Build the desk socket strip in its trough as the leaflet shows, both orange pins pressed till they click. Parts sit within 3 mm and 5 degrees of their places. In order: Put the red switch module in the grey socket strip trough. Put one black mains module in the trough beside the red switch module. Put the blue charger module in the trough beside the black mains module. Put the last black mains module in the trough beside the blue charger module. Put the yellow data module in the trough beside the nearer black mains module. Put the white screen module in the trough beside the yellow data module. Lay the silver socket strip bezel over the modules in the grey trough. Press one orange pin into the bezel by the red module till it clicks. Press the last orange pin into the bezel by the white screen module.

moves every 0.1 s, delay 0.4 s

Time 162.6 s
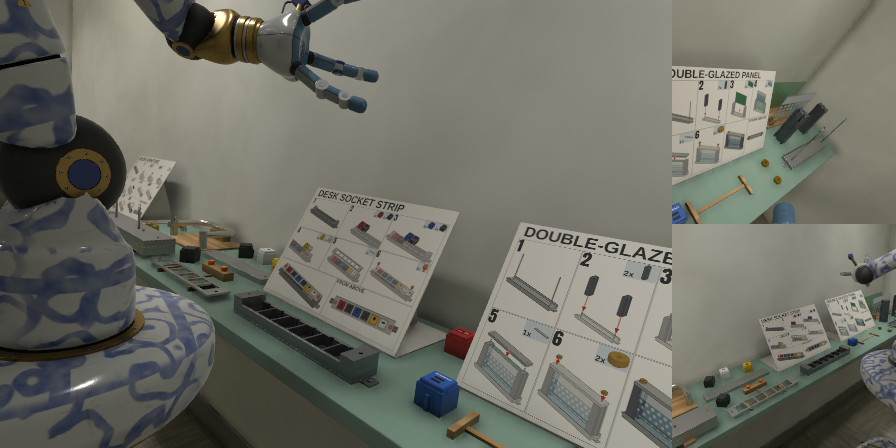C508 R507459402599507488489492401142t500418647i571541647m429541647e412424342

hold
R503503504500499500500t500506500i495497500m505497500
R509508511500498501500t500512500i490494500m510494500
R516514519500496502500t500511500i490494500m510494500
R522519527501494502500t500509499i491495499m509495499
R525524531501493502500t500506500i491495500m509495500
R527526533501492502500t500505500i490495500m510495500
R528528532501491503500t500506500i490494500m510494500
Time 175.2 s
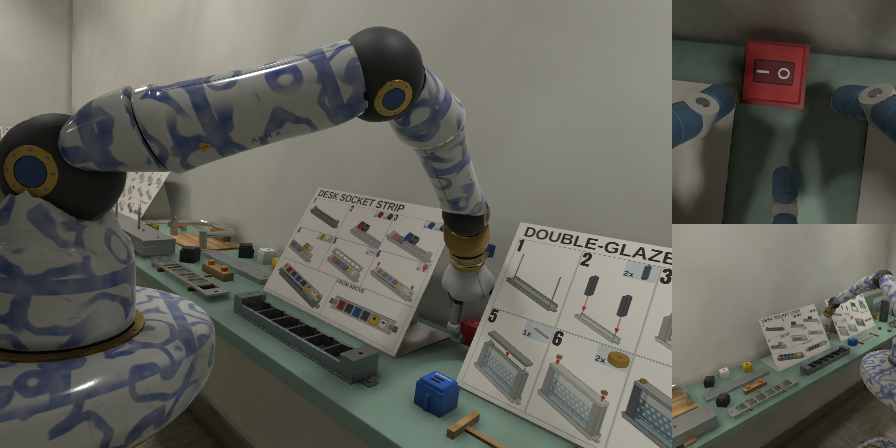C508 R573565451528587540537529412066t500459647i535520647m465521647e509471371

R500501500
R498504501499501502500
R497507502498502504500
R498509504498502504500
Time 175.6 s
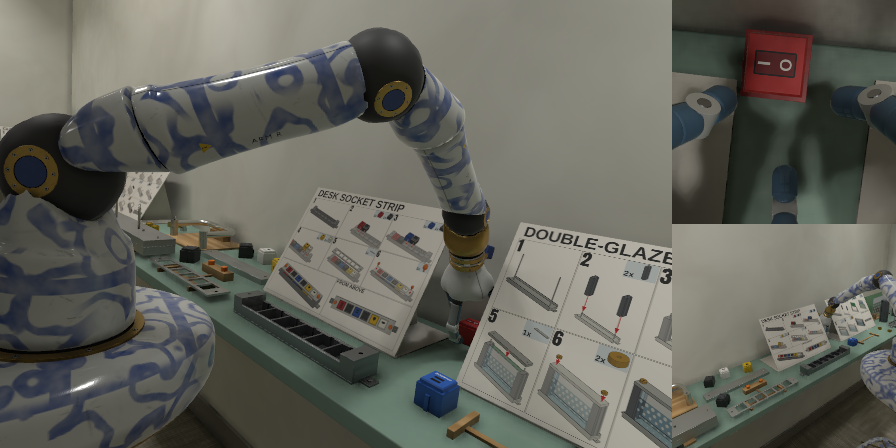C508 R572566450526588539537528411064t500460647i534520647m466520647e509471371

R499509504498502503500
R500508504498501502500
R503505504498500501500
R503505504
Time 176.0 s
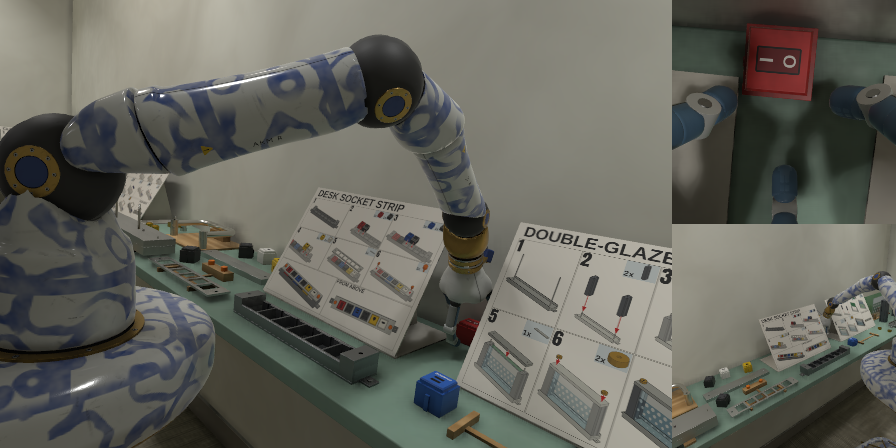C508 R571568451524590537535527410063t500460647i534520647m466520647e510473372

R503505504499500501500
R502503502
hold
hold
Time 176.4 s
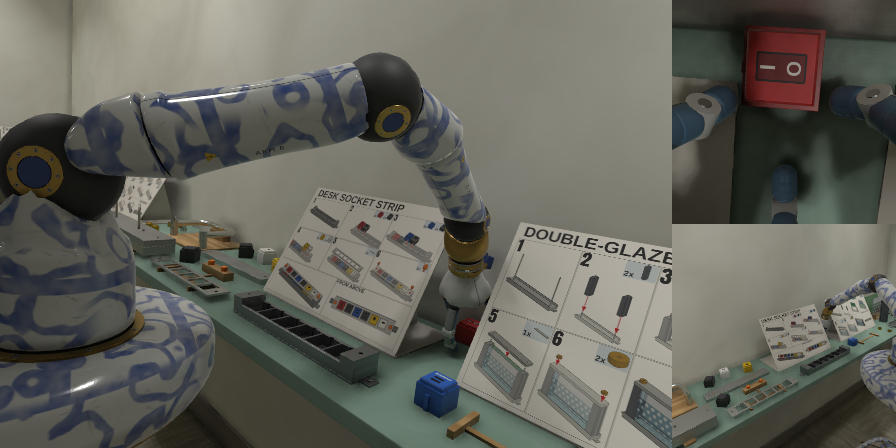C508 R572571453522592534533526409063t500460647i534520647m466520647e510476376

Rt500503500i497498500m502499501
Rt500505500i495497500m504497500
Rt500505500
Rt500505500i495498500m504497500
Rt500502499i497498499
Rt500505499i493496498m506496499
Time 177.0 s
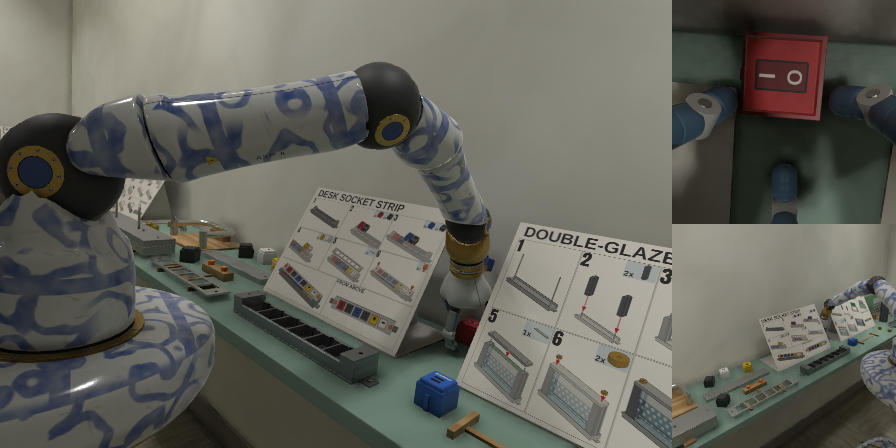C508 R572572453521592533533525409061t500461647i534519647m467519646e511478377

Rt500508497i489493496m509495496
Rt500509497m509495496
Rt500510498i490491497m507496498
hold
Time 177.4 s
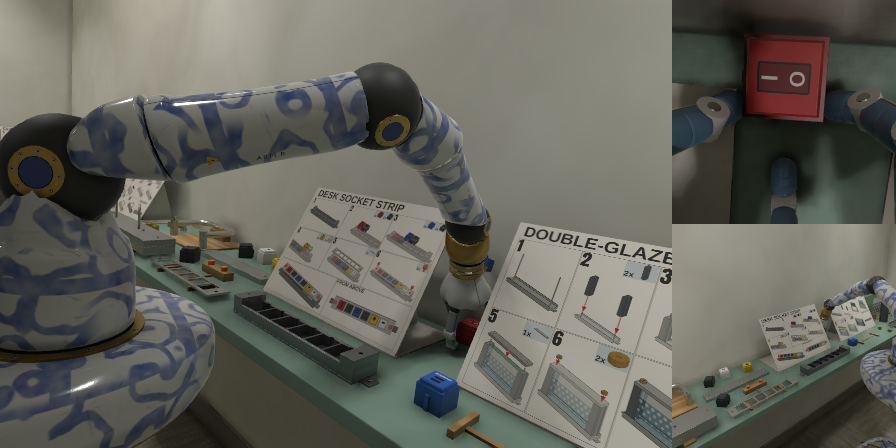C508 R572572453521592533533525409051t500466647i529517647m472516646e511478377

R500499499i492489497
R498498496500501500500
R496497493501502500500
R495497490502504499500
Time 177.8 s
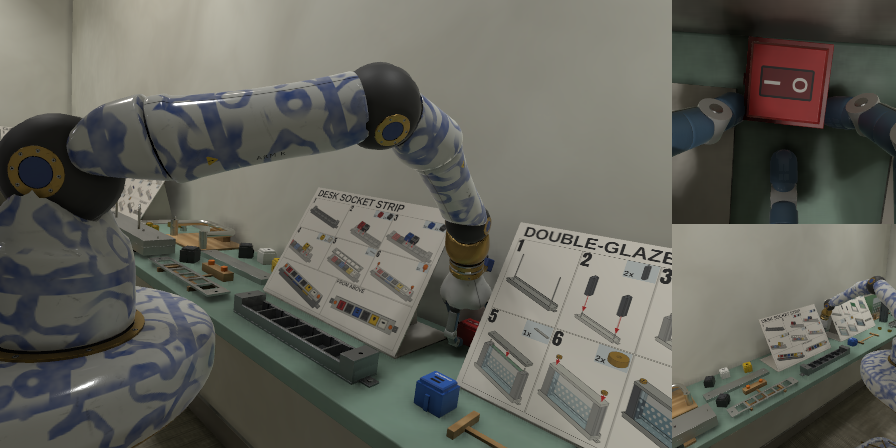C508 R572572453521592533533525409041t500468646i525518646m481511643e511478377

R496497487503507498500e496485489
R494498486503508499500i493488496
R492498486503508500500
R491498487502508500500
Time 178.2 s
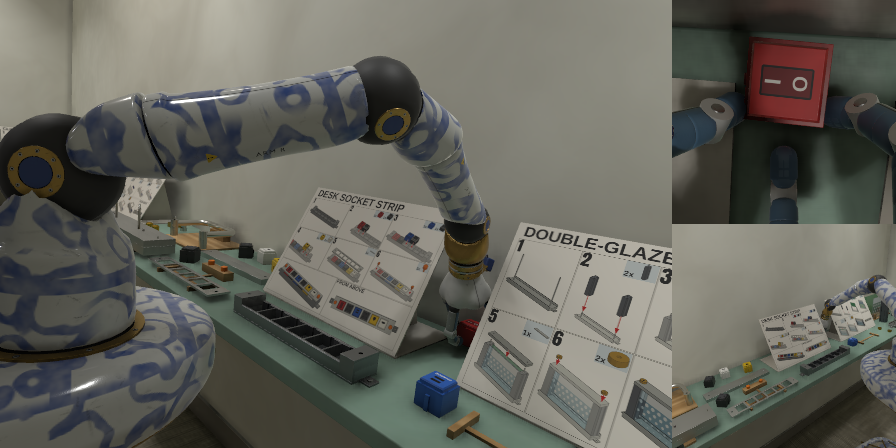C508 R571572452522592533531526409039t500468647i525518646m483510643e510476376

R489499490502508501500
R489499493501507503500
R491499494501506503500
R495499496
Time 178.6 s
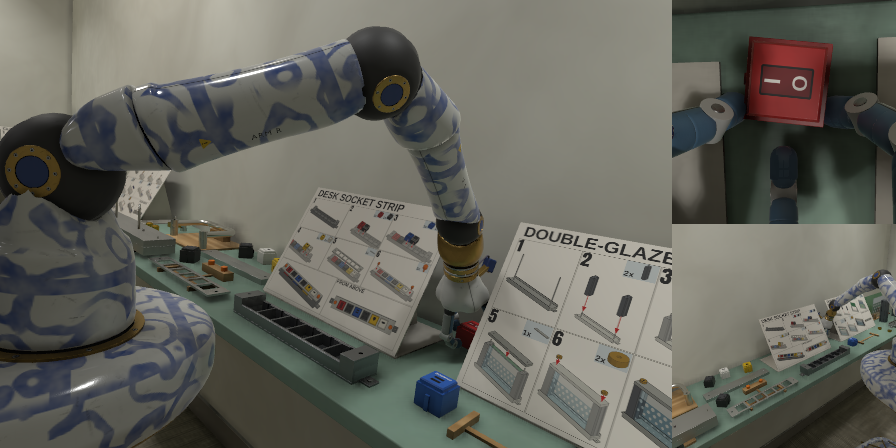C508 R569571446527590535522530407039t500468647i526518646m483510643e508470372

Ri493487496
hold
hold
R494498497501502501500
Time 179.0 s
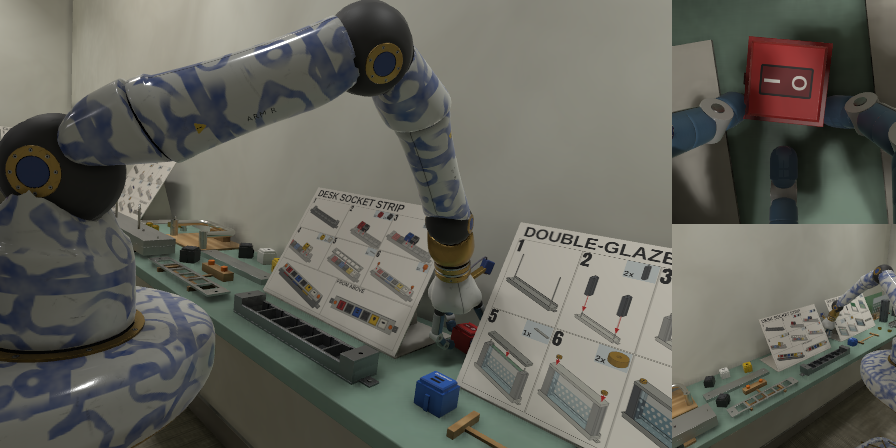C508 R565570443528590534511532406039t500468647i526518646m483510643e505464372

R489496493503504502500
R486494492503505503500
R486495492503507503500
R488496493501510503500
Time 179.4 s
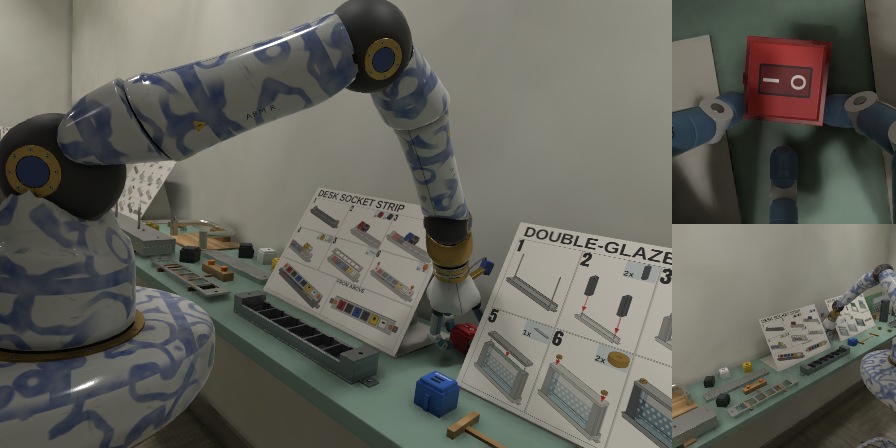C508 R565570442528590534511532406039t500468647i526517646m483510643e505464372

R491497493500514503500
R492499494498516502500i494487496e483483529
R492499495498517502500e481484534
R493497495498516502500e481487531
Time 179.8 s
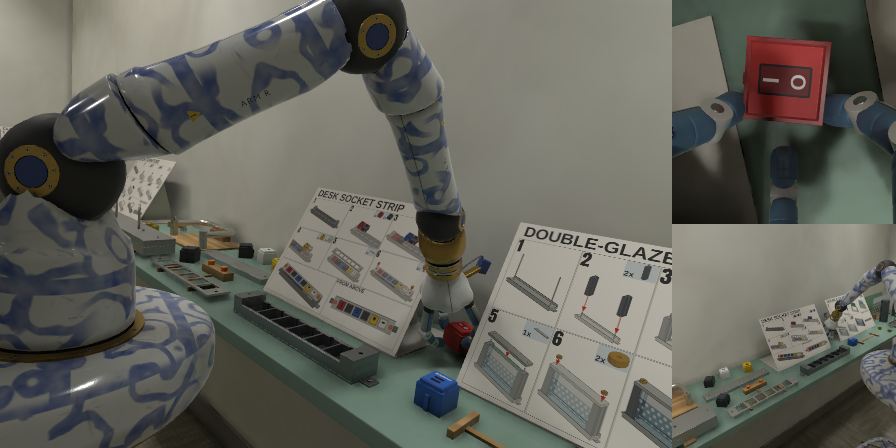C508 R560569439528589535502536407040t500468647i526517646m483510643e502458371

R494498494498514502500e483491525
R493499492498508501500e487492517
R492500489498502499500e490492509
R492500485498498498500e491492503
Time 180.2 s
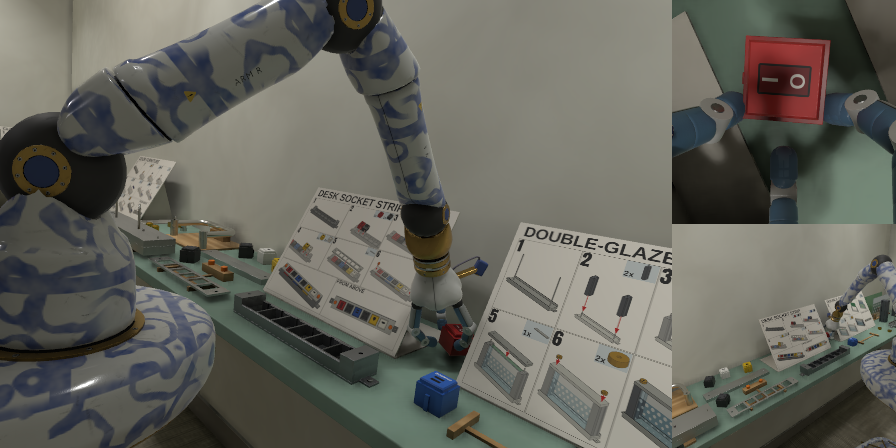C508 R556568436531591528480535409040t500468647i527516646m483510643e495452380

R491501485498496498500
R491501486497494498500
R491501486497492498500
R491502487497488499500
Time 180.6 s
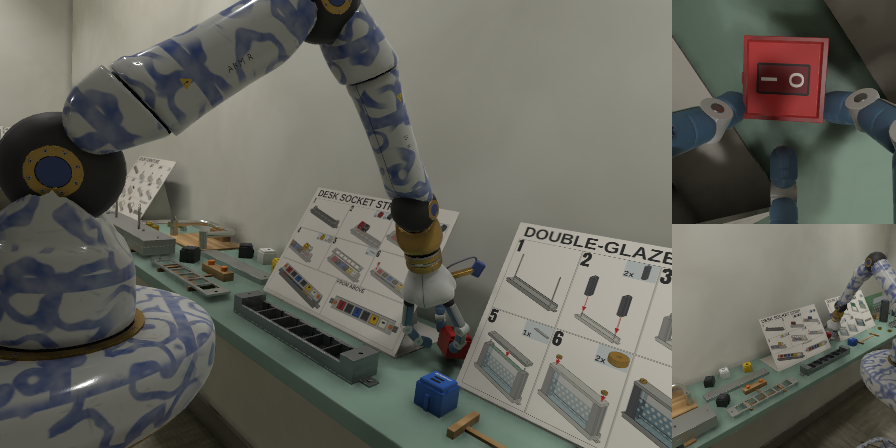C508 R553568432534592522468533411040t500468647i528516646m483510643e490448387

R491503487497485499500
R490504486497483499500
R489503487497483499500
R491503488497485499500
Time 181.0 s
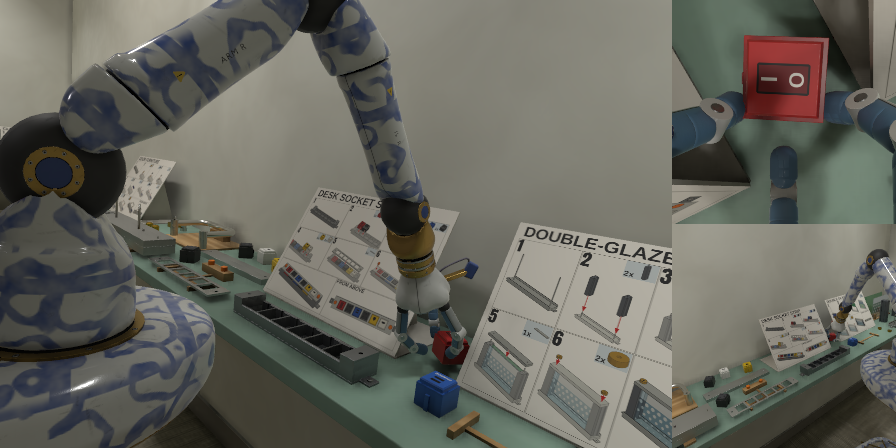C508 R550568426535591522477531408040t500468647i528516646m483510643e487445386

R493503491498488499500
R495505494499492500500
R497506497499496500500
R499505499500499500500
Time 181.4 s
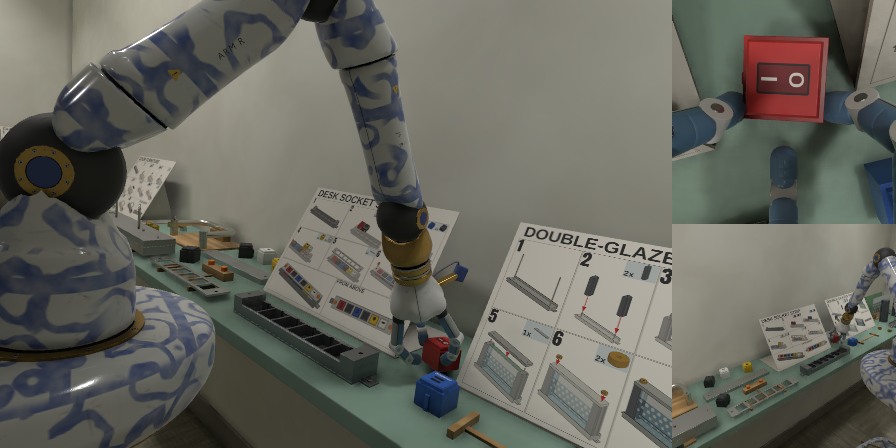C508 R545570420531592525500527404040t500468647i528516646m483510643e490444377

hold
R500500499
hold
Rt500507498i493492498
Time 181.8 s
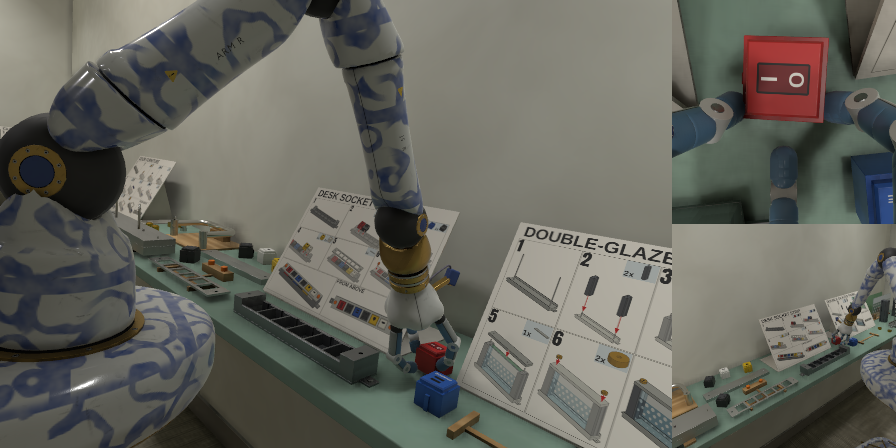C508 R543572418529592527513524404040t500468647i528516646m483510643e491445373

Rt500502499i498497499
Rt500499500i501500500
Rt500499500i501500500m499501500
Rt500498500i501500500m498501500
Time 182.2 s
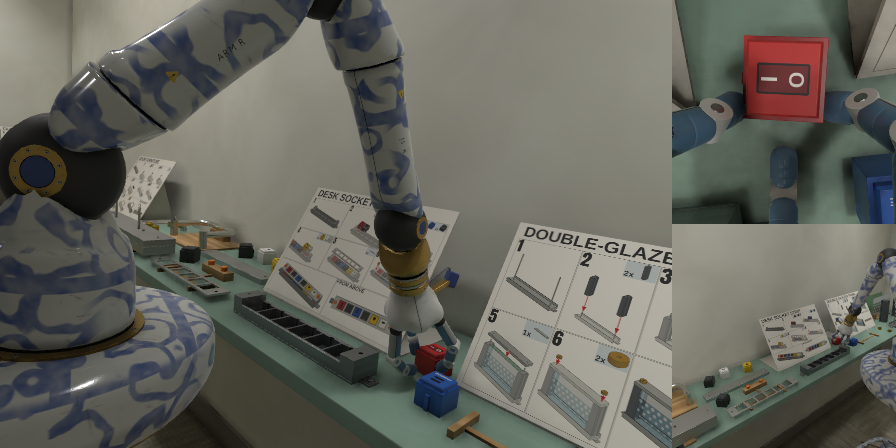C508 R543572418529592527513524404040t500468647i528516646m483510643e492445373

Rt500498500i502501500m497502500
Rt500494500i505502500m492504501
Rt500494500i506503500m487508503
Rt500497500i503502500m487507503
Rm491505502
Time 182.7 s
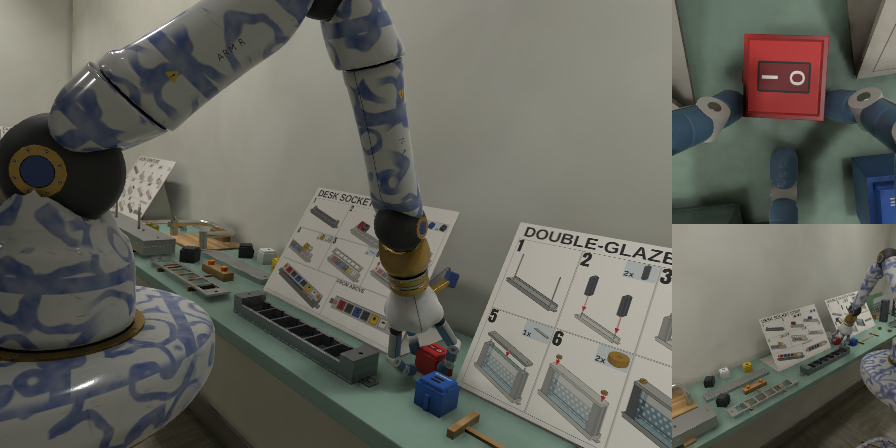C508 R543572418529592527513524404044t500465647i530517647m482510643e492445373

R500498500m495503501
R500490500
R500480500500499500500
R500472500499496498500
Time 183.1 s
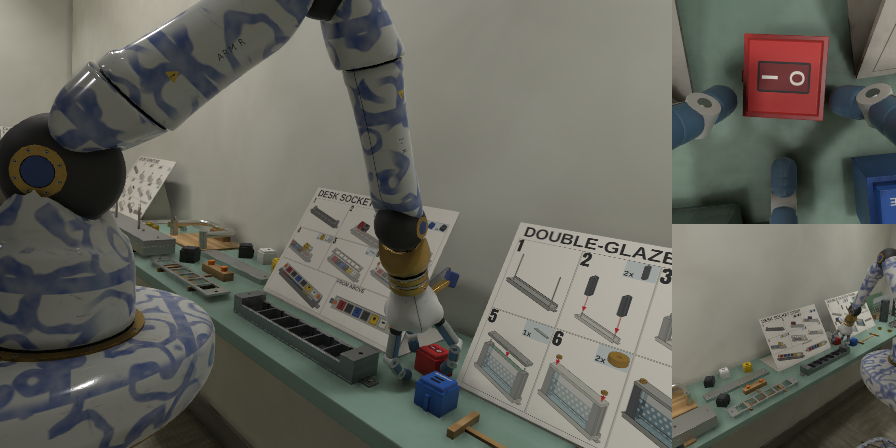C508 R543572418529592527513524404060t500460647i535520647m471517646e492445373

R501469501498492496500t500498500i502501500m497502500
R502478502497488495500t500497500i503501500
R503490502496486493500
R504496502495485492500
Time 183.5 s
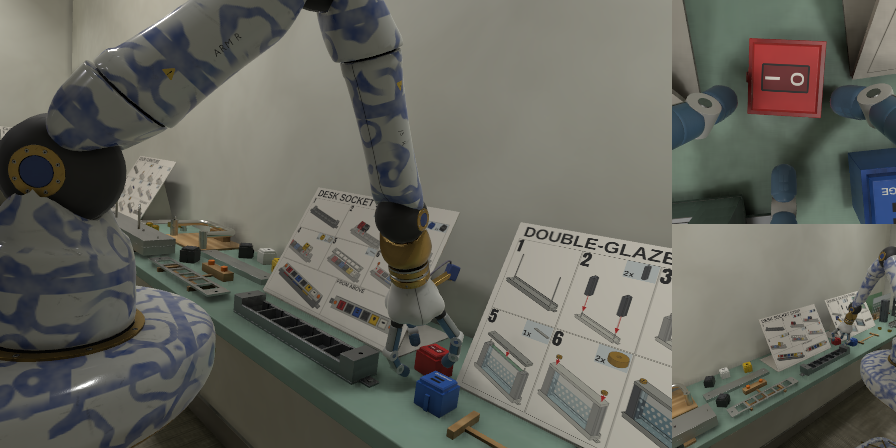C508 R543568418529592527513524404063t500460647i535520647m466519647e490443371

R503496503495485492500
R503497502495485492500
R503497502495485492500
R503497502494485492500
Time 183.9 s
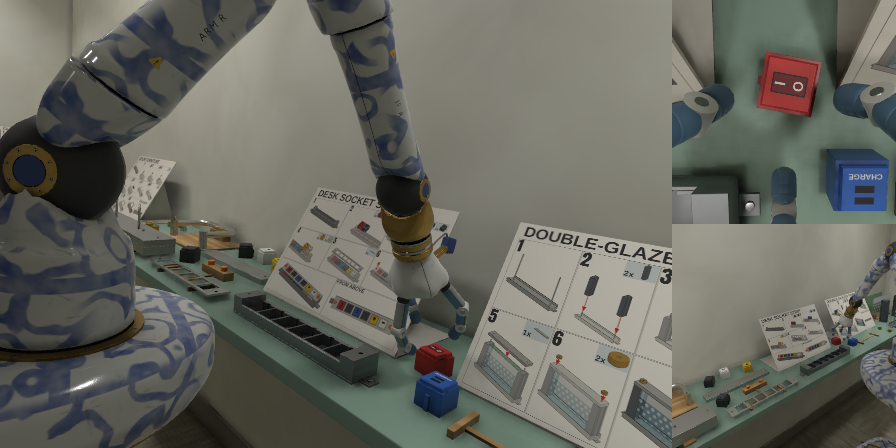C508 R544559418532590528530519406068t500458647i537521647m464521647e485438367

R503496502494485492500
R503496501494486492500
R503496501494486491500
R503497502493486491500
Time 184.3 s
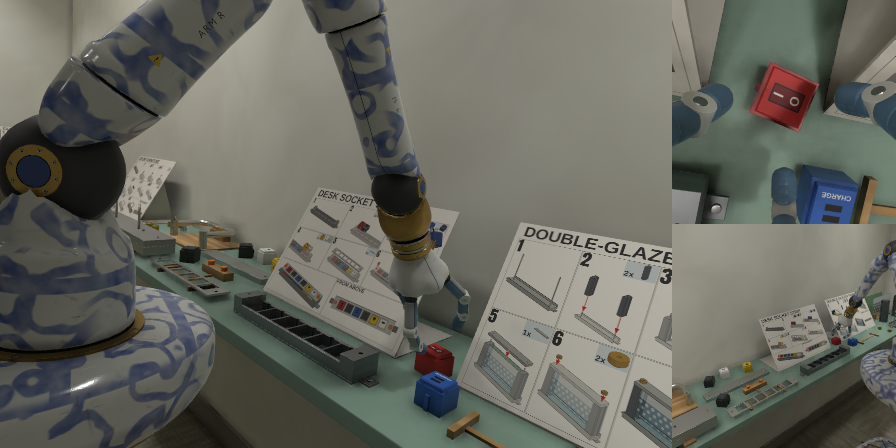C508 R546557419536588529552507415069t500457647i537521647m463521647e483437370

R503497502493486492500
R503496502493487492500
R503496502494488492500
R502497502495491494500
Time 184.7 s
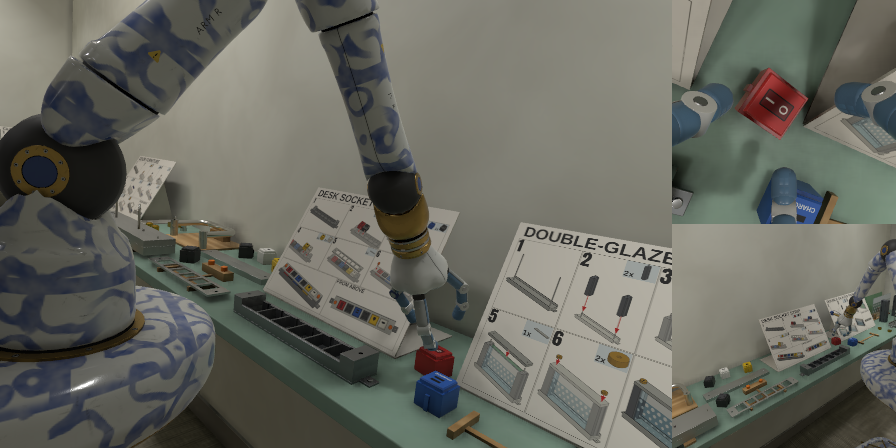C508 R547556420541586530569492428069t500457647i537521647m463521647e481436374

R502499500496494496500
hold
hold
R500499500
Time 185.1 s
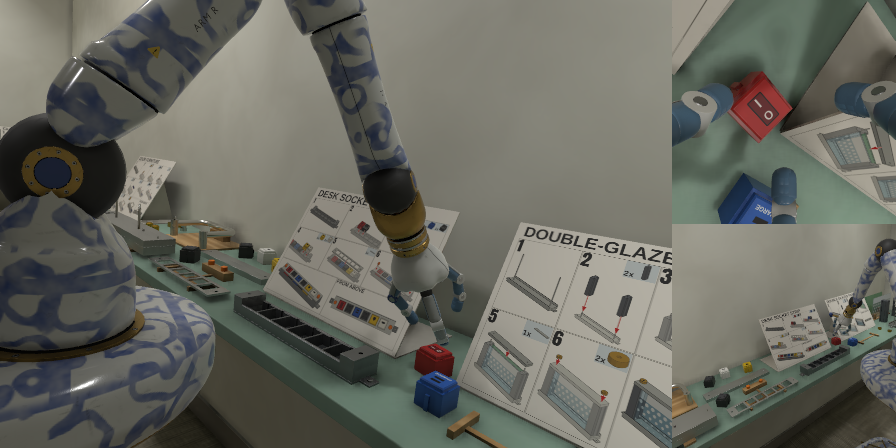C508 R548555421545584531580477444069t500457647i537521647m463521647e477435381

hold
R501501501
R505509503
R510517505
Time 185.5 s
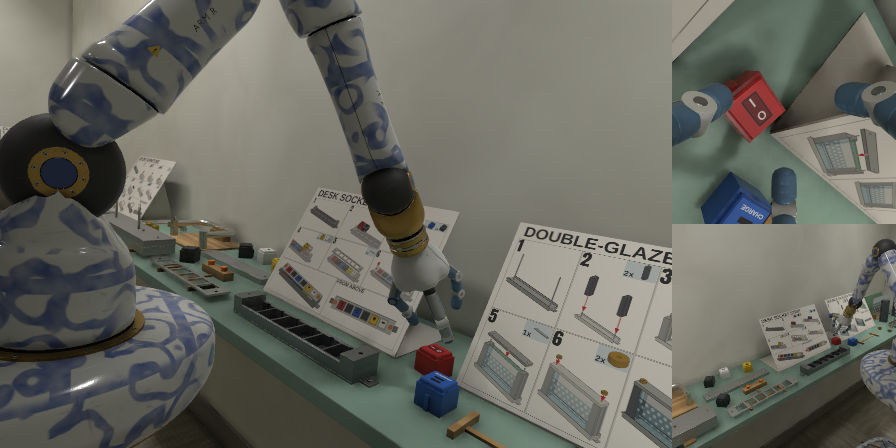C508 R549554421547583531582472450069t500457647i537521647m463521647e476436384

R510522504
R507522503
R504520502
R502517502
